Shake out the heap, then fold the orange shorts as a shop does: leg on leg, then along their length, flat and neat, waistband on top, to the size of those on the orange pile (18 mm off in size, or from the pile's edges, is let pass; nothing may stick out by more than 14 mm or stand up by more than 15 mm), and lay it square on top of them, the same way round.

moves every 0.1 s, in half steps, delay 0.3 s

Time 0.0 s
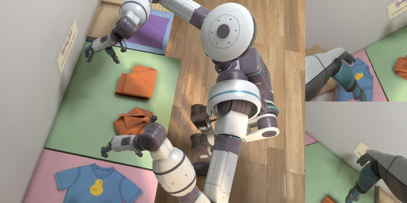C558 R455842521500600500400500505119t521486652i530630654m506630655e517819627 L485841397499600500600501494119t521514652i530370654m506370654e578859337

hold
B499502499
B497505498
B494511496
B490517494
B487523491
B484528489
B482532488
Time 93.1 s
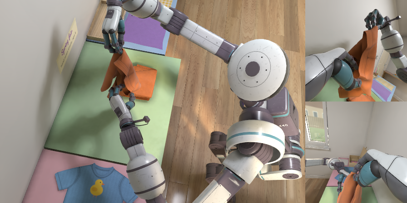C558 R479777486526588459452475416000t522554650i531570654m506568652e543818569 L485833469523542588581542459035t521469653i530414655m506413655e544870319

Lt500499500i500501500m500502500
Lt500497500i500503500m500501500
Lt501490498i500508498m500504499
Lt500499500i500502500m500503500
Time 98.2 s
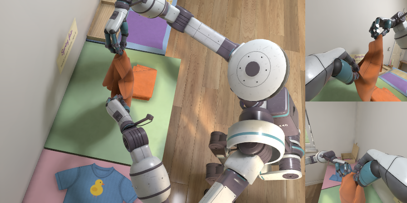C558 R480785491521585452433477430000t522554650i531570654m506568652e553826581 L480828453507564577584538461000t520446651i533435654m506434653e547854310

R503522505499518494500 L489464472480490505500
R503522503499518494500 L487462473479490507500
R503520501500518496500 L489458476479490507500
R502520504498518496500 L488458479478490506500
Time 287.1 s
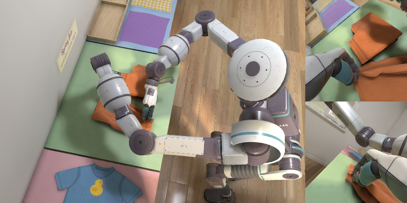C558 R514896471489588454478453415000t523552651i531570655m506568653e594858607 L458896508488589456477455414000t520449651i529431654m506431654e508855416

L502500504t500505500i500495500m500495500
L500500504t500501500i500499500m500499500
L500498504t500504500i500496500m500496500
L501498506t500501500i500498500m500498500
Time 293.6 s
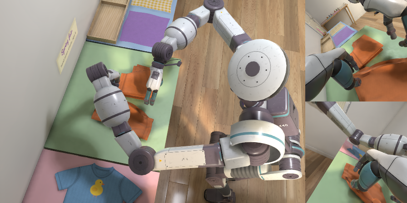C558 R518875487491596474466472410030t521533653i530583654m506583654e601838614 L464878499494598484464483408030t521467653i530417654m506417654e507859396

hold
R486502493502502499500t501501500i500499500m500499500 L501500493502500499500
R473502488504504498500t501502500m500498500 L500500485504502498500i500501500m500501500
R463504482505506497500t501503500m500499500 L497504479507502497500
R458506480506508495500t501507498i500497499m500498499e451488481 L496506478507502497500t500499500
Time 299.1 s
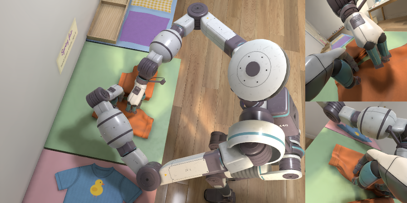C558 R498901486499600497442497418012t521542653i530574655m506574654e579841603 L471901496504600508456509411020t522462653i530422654m506421655e517881386

R502460499i501499500m500499500 L497462497500498500500t500500499m500500499
R500466500500498500500 L497464497500494500500
R502472499498496501500i501500500m500500499 L494468496499488498500t500501500i500498501m500499500
R503476501498494501500i500501500m500501500 L492472493499484498500t500501500
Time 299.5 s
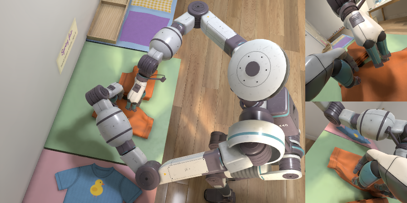C558 R498894486499600497442497419013t521542653i529575655m506575655e579838603 L471896496504600508456509411021t521463654i530422654m506421655e516879386

R506476499496494502500t500499500 L487472486500480500500t500502500i500498500m500498500
R506476499496494502500 L485470483501478502500
R511478499496492502500i500501500m500501500 L481470478500476500500t500502500i500498500m500498500
R511480499498492501500 L477472473500474500500
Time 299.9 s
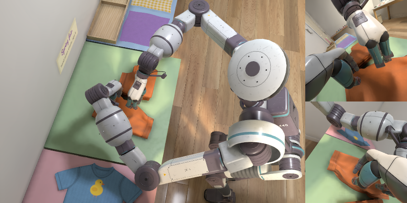C558 R498888486498600496445496417013t521542653i530575655m506575654e579836603 L469889495504600508464509407023t521464653i530420655m506421655e515877385

R513480499498492501500t500499500 L469474466500474500500t501502500i500498500m500498500
R514480498496492502500 L466474460500476500500
R519482498496492502500i500501500m500501500 L462474456500476500500t500503500i500498500m500498500
R521484497496492502500e509492505 L459476455500474500500t500502500
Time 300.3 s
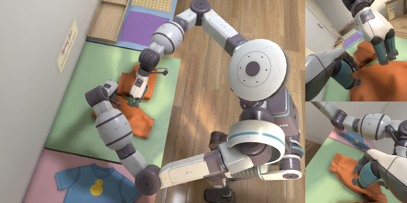C558 R500884486497600494449493414014t521541653i530576655m506576655e581835604 L465883490502600508481508402027t521465653i530418655m506418655e515875380

R521486497498492501500t500499500e510490507 L455480450500474500500t500502500i500498500m500498500e503484459
R521488497498494501500 L452482445501476502500
R522490496497494499500i500501500m500501500 L452484443501478502500t500502500i500498500m500498500
R524492495496494500500 L452488443500478500500
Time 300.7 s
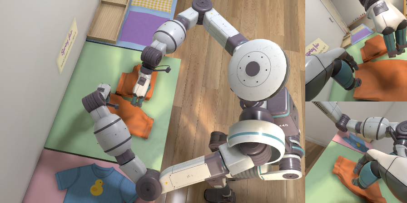C558 R504880485496600491454490412016t521540653i530576655m506577655e583834606 L457878481501600508499508400031t521468653i530416655m506416655e515873373

R524494495496492502500t500499500 L450492444500478500500t500502500i500498500m500498500
R522496496498492501500 L451492446500480500500
R521496497498494501500 L453494447500482500500t500502500i500498500m500498500
R521496497498496501500 L456496448498482501500
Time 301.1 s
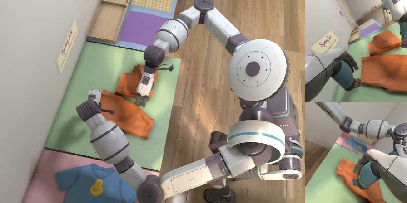C558 R509878484496599489458488410018t521539653i530577655m506577655e585834607 L447875470499600509514509401035t521470653i530414655m506414655e516870366

R521498497498496501500 L458500453498484501500
R519498498497496499500 L463498458498486501500
R513500499497496499500 L472500469501490502500
L486500484
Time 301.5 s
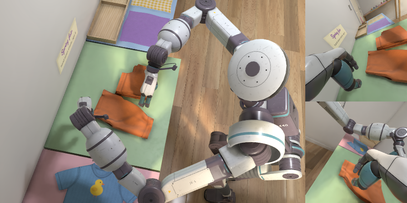C558 R513877484495599488462487408019t521538653i530577655m506578655e588834608 L437874459498600508527509404039t521471653i530412655m506412655e517868361

hold
hold
B499500500
B492500500
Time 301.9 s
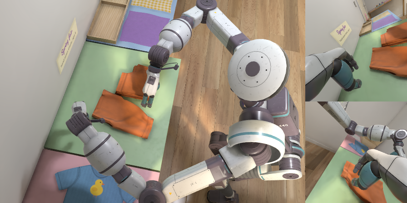C558 R515877483495599487464486408019t521538653i530577655m506578655e589835609 L433874454497600509532509406039t521472653i530412655m506412655e518867358

B479500500
B463500500
B449500500
B440500500
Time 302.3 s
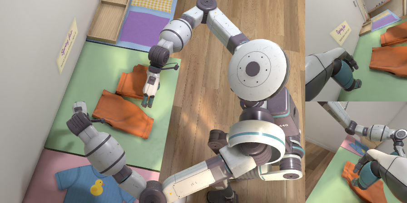C558 R516878483496599486464486408019t521538653i530577655m506578655e590835609 L434875453498600509532509406039t521472653i530412655m506412655e519867358

B438500500
B441500500
B449500500
B460500500
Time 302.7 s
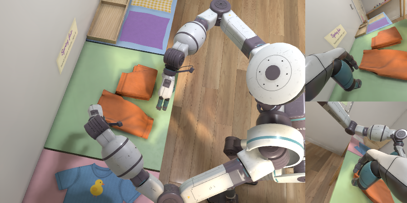C558 R534877480496599486464486408019t521538653i530577655m506578655e608835605 L452874450497600509532509406039t521472653i530412655m506412655e536867355

B475500500
L494504501499500498500
hold
L492508502
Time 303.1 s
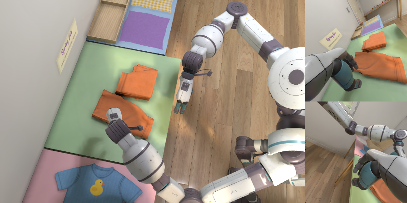C558 R556877475495599487464486408019t521538653i530577655m506578655e629835601 L473873446497600509532509406039t521472653i530412655m506412655e558867350

hold
hold
hold
hold
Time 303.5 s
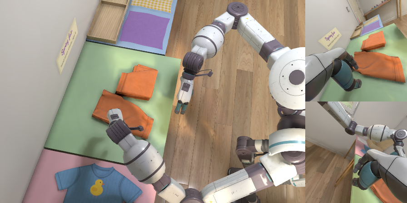C558 R557878475496599487464486408019t521538653i530577655m506578655e631835601 L474875445498600508532509406039t521472653i530412655m506412655e560867350

hold
hold
hold
R491498519500504500500 L506498504500502500500
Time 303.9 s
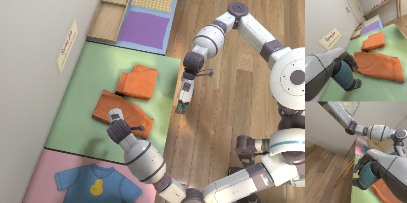C558 R558877475495599487464486408019t521538653i530577655m506578655e631835601 L475874445497600508532509406039t521472653i530412655m506412655e560867350

R480496542500510500500t501499500i500501500m500501500 L510500507500506500500t500502500i500499500m500499500
R472496559502514499500t501498500i500502500m500502500 L513502509498508501500t500503500i500498500m500498500
R468496565502514499500t500499500i500501500m500501500 L516502510498510501500t500501500i500499500m500499500
R465494567502516499500t500498500i500502500m500502500 L518502511500510500500t500503500i500497500m500497500
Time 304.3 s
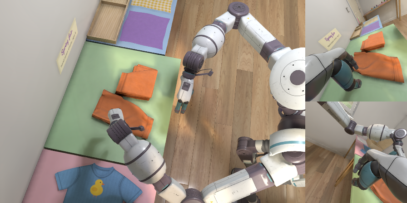C558 R556877477495599487462486408019t521538653i530578655m506578655e632835601 L476874445498600508532509406039t521472653i530412655m506412655e560867350

R459494569502518499500t500499500e532486516 L518504511499512498500t500501500i500499500m500499500
R457496568503520501500t500498500i500502500m500502500 L519504513499512498500t500504500i500497500m500497500
R450496569503520501500 L519504513498512501500t501501500i500499500m500499500
R447496562502522499500t500498500i500502500m500502500 L521506512498514501500t501504500i500496500m500496500
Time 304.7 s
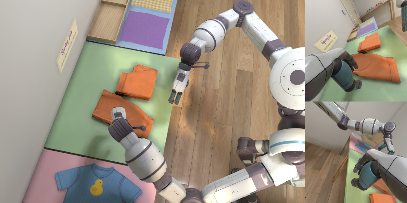C558 R550876491495599488453487413023t521536653i530580655m506580655e639834604 L479874448498600508525508404045t521474653i530410655m506409655e560868351

R443496553504522498500i500501500m500501500 L521508512497514499500t500501500i500499500m500499500
R439498539504524500500t500498500i500502500m500502500 L522510514499514498500t500504500i500496500m500496500
R435500526504524500500e470490487 L522510514499514498500t500501500i500499500m500499500
R431500512502528499500t500498500i500502500m500502500e462488485 L524512513499516498500t500504500i500496500m500496500
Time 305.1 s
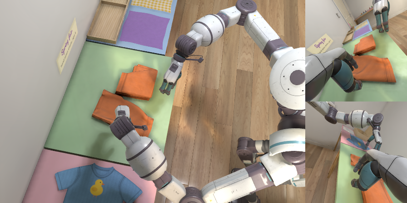C558 R540875504494599490440488421027t521534653i530582655m506582655e643832606 L483875450498600507516507401050t521477653i530407655m506406655e560869352

R425500504502530499500 L522512514498516501500t500501500i500499500m500499500
R419502502502532499500t500498500i500502500m500502500 L523516516498516501500t500504500i500496500m500496500
R414502500502532499500i500501500m500501500 L523514516497516499500t500501500i500499500m500499500
R414502500502532499500t500498500i500502500m500502500e441492468 L523514516499516498500t500504500i500496500m500496500
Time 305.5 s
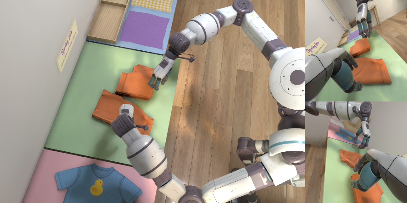C558 R526875509494600492427490433031t521532653i530584655m506584655e637831604 L488877453499600506505506400056t521480653i530404655m506403655e559869354

R413504498504532500500i500501500m500501500 L522514514499516498500t500501500i500499500m500499500
R413504498504532500500t501498500i500502500m500502500 L522516514500516500500t500504500i500496500m500496500
R414508496502530499500 L522518514498516501500t500501500i500499500m500499500
R412506496503530501500t500498500i500502500m500502500e438496456 L520516515497514499500t500505500i500496500m500496500
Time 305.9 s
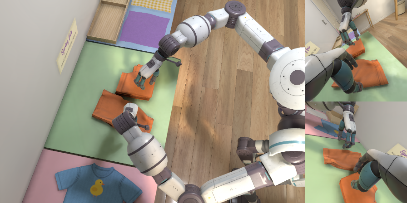C558 R509875510494600495413492451034t521531653i530585655m506586655e626830598 L493881456500600505494505400062t521483653i530401655m506400655e559871356

R417508497503530501500t500499500e439494453 L520516515497514499500t500506500i500495500m500495500
R421508495503530501500t500499500e443494454 L522516514499514498500
R421510492503528501500e444498451 L522516514500512500500
R421516486503524501500e438502443 L522520514500512500500
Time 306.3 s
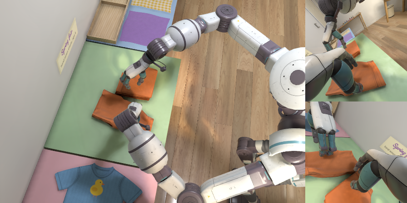C558 R491877510495600497405494470038t521529653i530587655m505588655e613830590 L497884459500600504484504401069t521486653i530397655m506397655e559872358

R417524479502522499500e434506434 L519522513500510500500
R422530474502522499500e438508432 L517522512500510500500
R434536476503520501500 L513522509500510500500
R451540481503518501500 L510522507500508500500
